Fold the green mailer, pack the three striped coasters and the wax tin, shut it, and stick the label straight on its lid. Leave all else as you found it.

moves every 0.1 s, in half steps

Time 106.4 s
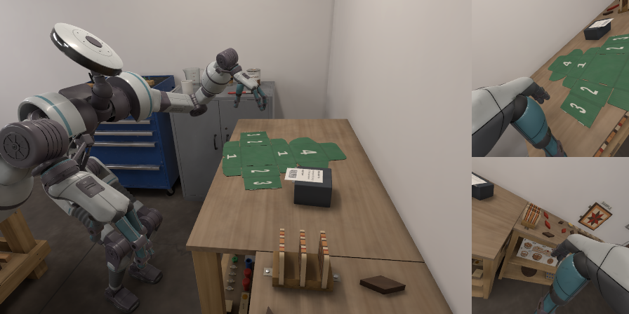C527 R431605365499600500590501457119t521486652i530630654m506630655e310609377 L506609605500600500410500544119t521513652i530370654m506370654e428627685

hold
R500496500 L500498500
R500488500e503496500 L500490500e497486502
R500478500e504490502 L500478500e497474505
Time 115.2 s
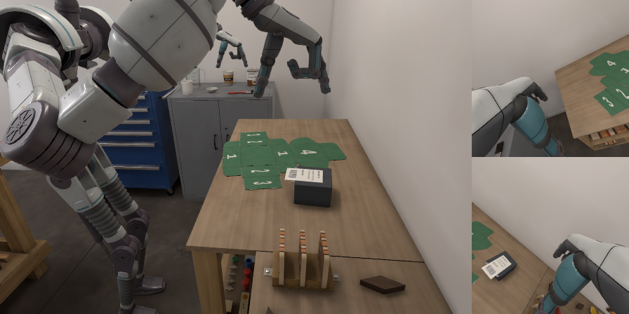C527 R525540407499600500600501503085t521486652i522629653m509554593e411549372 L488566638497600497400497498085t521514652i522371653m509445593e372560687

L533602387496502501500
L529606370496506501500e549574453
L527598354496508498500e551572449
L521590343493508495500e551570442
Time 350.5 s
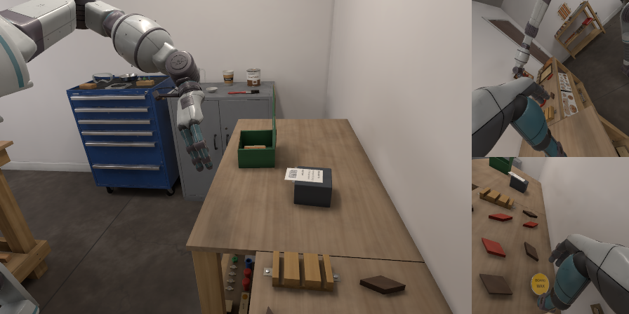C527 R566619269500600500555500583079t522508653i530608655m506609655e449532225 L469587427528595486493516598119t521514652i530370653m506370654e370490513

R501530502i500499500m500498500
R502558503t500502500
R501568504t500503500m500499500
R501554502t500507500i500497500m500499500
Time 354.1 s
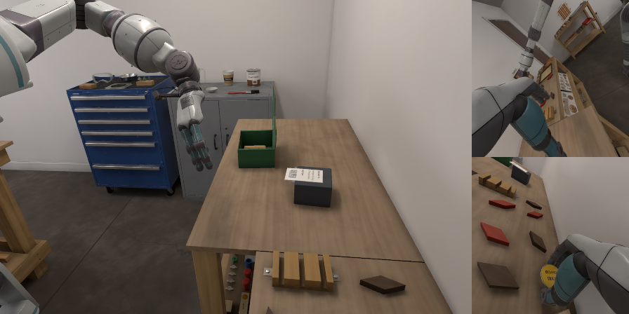C527 R566635269500600500555500583052t521521653i530595655m506594655e451543231 L469587427528595486493516598119t521514652i530370653m506370654e370490513

Rt500498500i500499500m500500499
Rt501502499i500497499m500499499
Rt501506499i500494499m500497499
Rt501510499i500494499
hold
Rt500511499i500493499m500496499
Ri500492499
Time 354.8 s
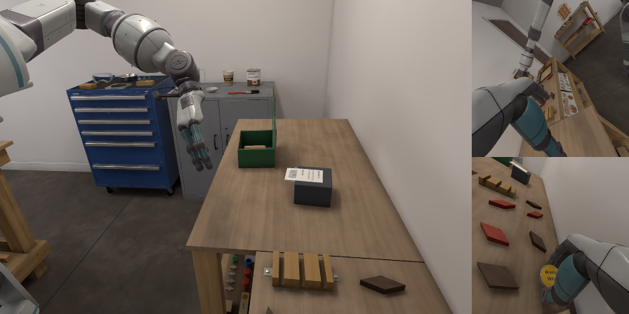C527 R566635269500600500555500583050t522522653i530594655m506592654e451543231 L469587427528595486494516598119t521514652i530370653m506370654e370490513

hold
hold
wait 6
R499472498
R496442498
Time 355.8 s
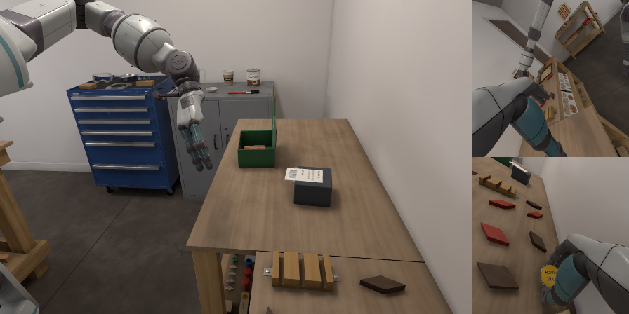C527 R566635269500600500555500583050t521522653i530593655m505592654e451542230 L469587427528595486493516598119t521514652i530370653m506370654e370490513

R489414499e486442460
R477408503e480436455
R468404505e475432449
R461406508e468432446
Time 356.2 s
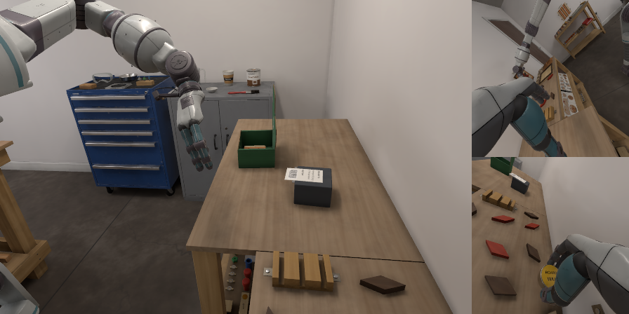C527 R562615269501600499555500583050t521522653i530593655m505592654e446529221 L469587427528595486494516598119t521514652i530370653m506370654e370490513

R445418518500500500500e460434443
R432432526500502500500e453436441
R417450533500504500500e448440444
R409468539500504500500e446446448
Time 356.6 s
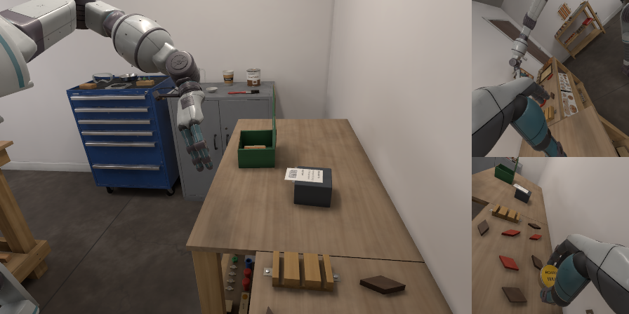C527 R551602273501600499556500583050t521522653i530593655m505592654e437515209 L470587427528595486494516598119t521514652i530370653m506370654e370491513

R406474542499504498500e451446457
R404482543499504498500e456448464
R407482543499506498500e458446470
R405484545e463448476
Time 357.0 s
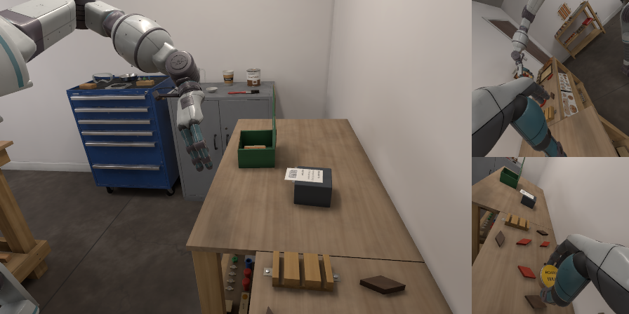C527 R529597283503600497560500580050t521522653i530593655m505592654e427504201 L469587427528595486494516598119t521514652i530370653m506370654e370491513

R407482543499504498500
R411482540499504498500e469466484
R444488526500504500500
R477496510
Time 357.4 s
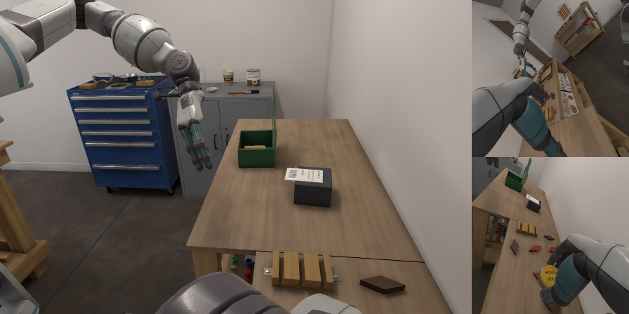C527 R512593291505600496562500578050t521522653i530593655m505592654e420496197 L469586427528595486494516598119t521514652i530370653m506370654e370490513

hold
hold
Rt502511499i499493499m501496500
hold
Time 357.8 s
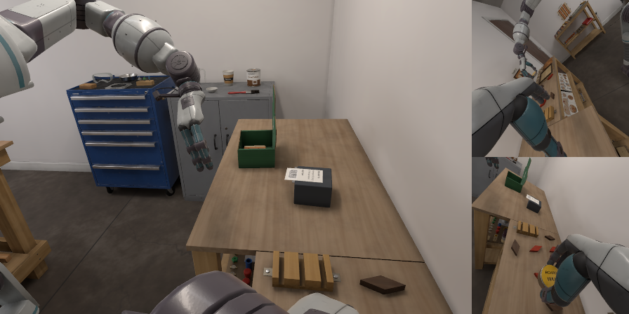C527 R512594291504600497562500578050t521522653i530593655m506592654e420496197 L470587426528595486493516598119t521514652i530370653m506370654e370490513

hold
R498498501
hold
hold
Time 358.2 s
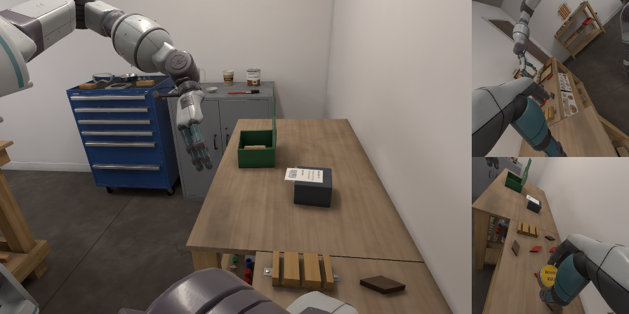C527 R512593291504600497562500578050t522522653i530593655m506592655e420496197 L469587427528595486494516598119t521514652i530370653m506370654e370490513

hold
hold
hold
B500502500
B499504500
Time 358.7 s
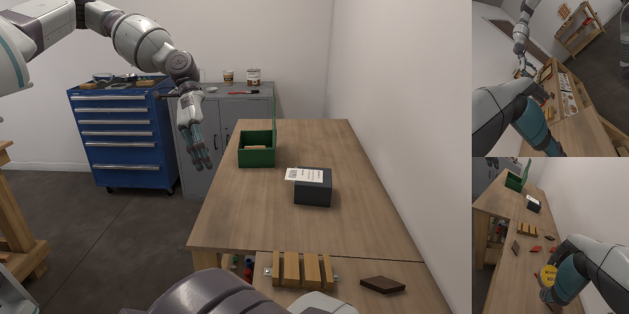C527 R512593291504600497562500578050t522522653i530593655m506592655e420496197 L469587427528595486494516598119t521514652i530370653m506370654e370490513

B499506500
B498507501
B498509501
Rt500511498 B497511501
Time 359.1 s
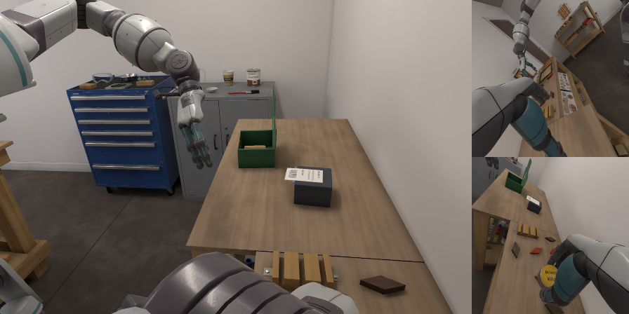C527 R512593295504600497562500578050t522522653i530593655m506592655e421496200 L469587430528595486493516598119t521514652i530370653m506370654e369490516

B497514500
B497516501
B497517501
B496519501
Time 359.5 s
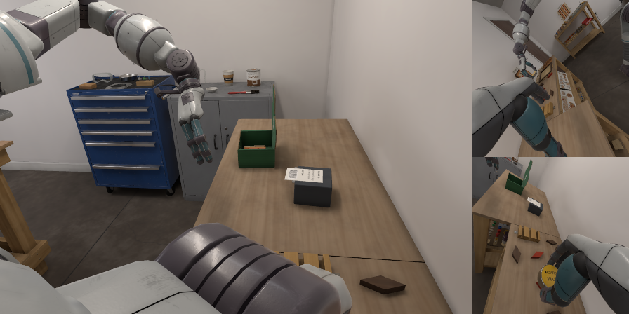C527 R511593300504600497562500578050t522522653i530593655m506592655e420496207 L469586435528595486493516598119t521514652i530370653m506370654e368490522

B495521501
B495522501
B495524502
B495526502
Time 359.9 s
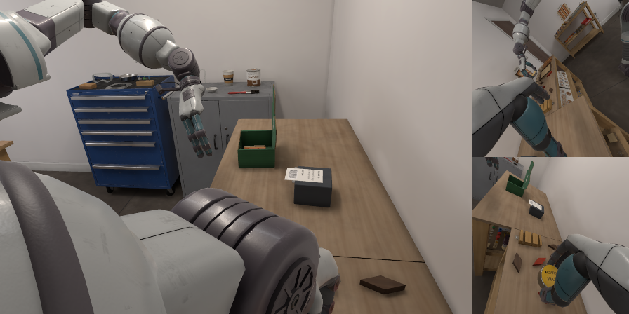C527 R511593311504600497562500579050t522522653i530593655m506592655e420496216 L468586446528595486493516598119t521514652i530370653m506370654e367490532

B494527502
R501500502 B494529501
B493530502
B493532502
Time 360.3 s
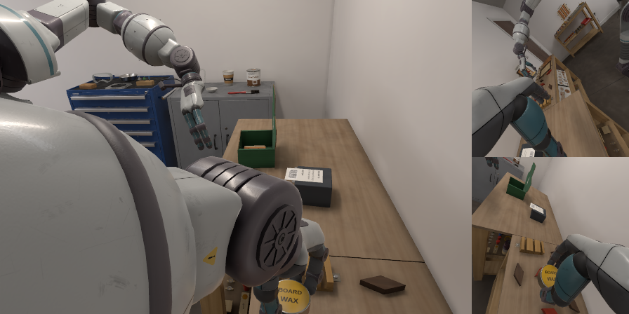C527 R510593324504600497561500579050t522522653i530593655m506592655e420496229 L466587459528595487492516598119t521514652i530370653m506370654e366490544

B493533502
B493534502
B492535502
B492537502
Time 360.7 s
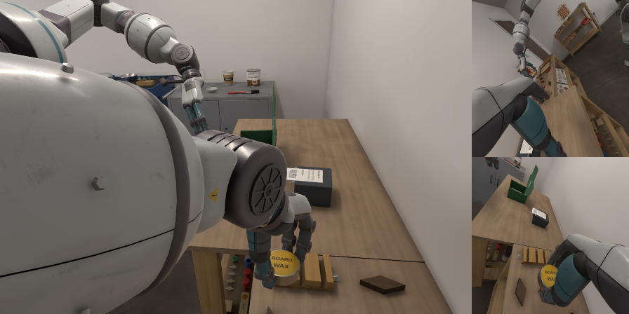C527 R510593340504600497561500579050t522522653i530593655m506592655e420496244 L465587474528595487492516598119t521514652i530370653m506370654e363490559

B492538502
Rt499511499i500493499 B492539502
B491539503
B491540503
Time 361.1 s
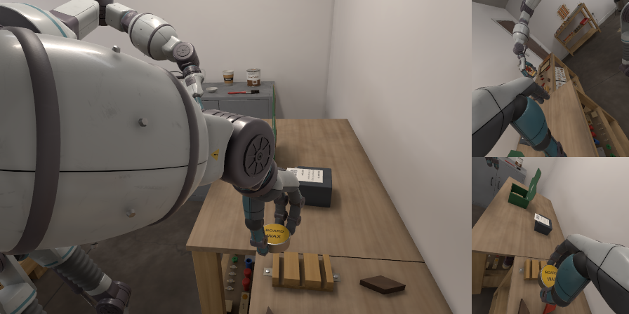C527 R509593357504600497560500580050t521522653i530593655m506592655e420496261 L463587491528595487491516598119t521514652i530370653m506370654e361490575

B491540503
B491541502
B491542502
B491542502
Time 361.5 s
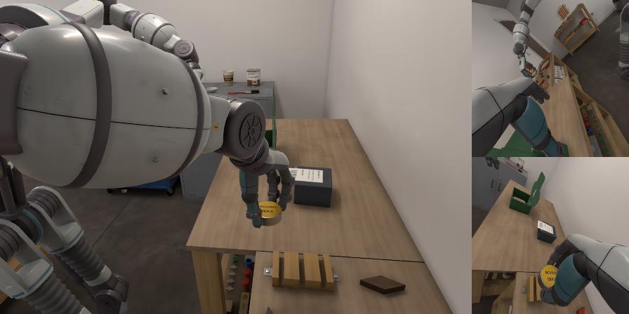C527 R507593375504600497560500580050t521522653i530593655m506592655e419496278 L460587509529595487490516598119t521514652i530370653m506370654e358490593

B491542503
B491543503
B491543502
B491543502
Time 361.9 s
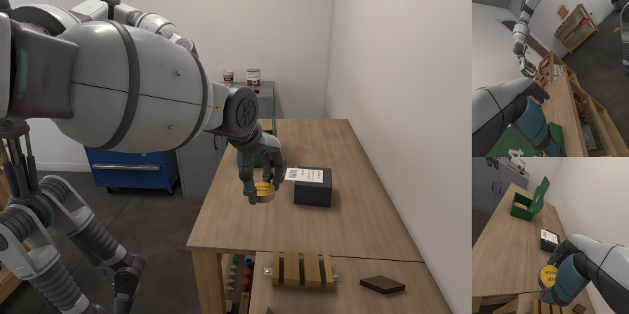C527 R506593395504600497559500581050t521522653i530593655m506592655e418496297 L458587528529595487490516598119t521514652i530370653m506370654e355490611

B491542503
B491542503
B491542502
B491542502
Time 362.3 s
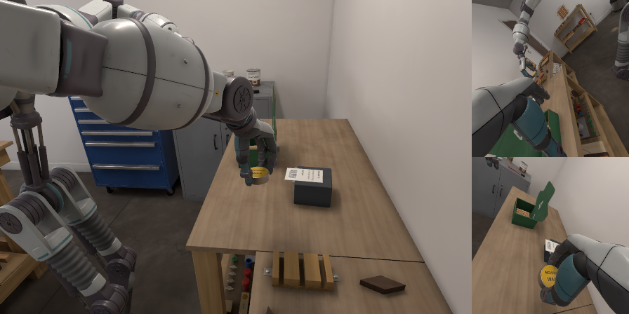C527 R504593414504600497559500581050t521522653i530593655m506592655e418496316 L456587547529595488489516598119t521514652i530370653m506370654e352490629

B491542503
Rt501511498 B491541503
B491540502
B491539502
